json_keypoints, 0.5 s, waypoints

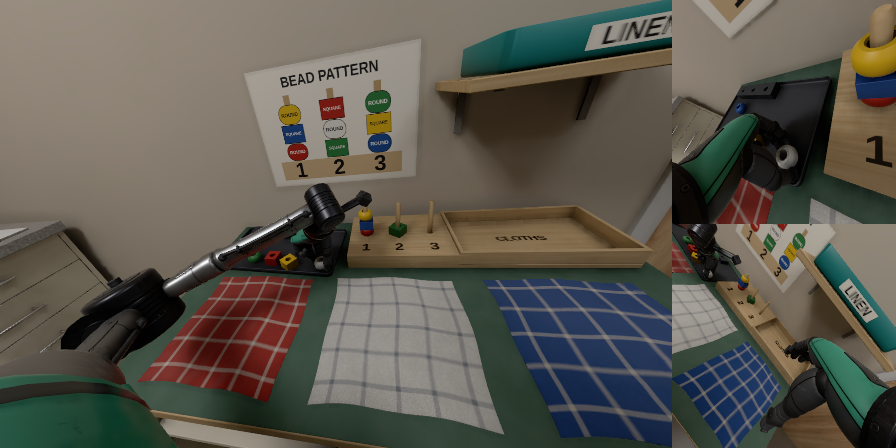R 515 -189 265, 9 0 -100, 74 67 7, 96, tips 15 -12 123, 21 106 124, 4 106 125, -13 107 122, -28 104 102. L 536 350 20, 0 0 -100, -44 -90 1, 32, tips 15 -22 125, 24 -69 126, 6 -69 126, -10 -41 66, -22 -39 59. Base. Head 32 17. Camera 200 49 380, 71 50 -50, 50 -85 -14
{"right": {"points": [504.0, -189.2, 384.4, 472.1, -227.7, 260.9, 557.7, -149.8, 269.0], "thumb": [14.9, -12.0, 123.1], "index": [21.1, 105.7, 124.2], "middle": [4.0, 106.3, 125.3], "ring": [-12.5, 106.7, 121.6], "little": [-28.1, 104.4, 102.2]}, "left": {"points": [536.8, 350.3, 140.2, 524.8, 326.3, 20.4, 547.7, 373.1, 20.0], "thumb": [15.0, -21.7, 124.8], "index": [24.0, -68.9, 125.8], "middle": [6.1, -68.7, 125.9], "ring": [-9.9, -40.6, 65.6], "little": [-21.7, -39.3, 59.4]}, "base": [0.0, 0.0, 0.000], "head": [0.551, 0.299]}

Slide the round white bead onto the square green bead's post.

{"right": {"points": [504.6, -189.4, 384.5, 472.0, -227.6, 261.0, 557.6, -149.7, 268.8]}, "left": {"points": [536.9, 350.3, 139.9, 528.4, 333.6, 20.1, 544.1, 365.7, 19.8], "thumb": [16.0, -32.0, 122.8], "index": [23.2, -64.4, 124.5], "middle": [6.2, -66.1, 124.4], "ring": [-9.9, -40.6, 60.6], "little": [-20.5, -40.2, 56.1]}, "base": [0.0, 0.2, -0.001]}
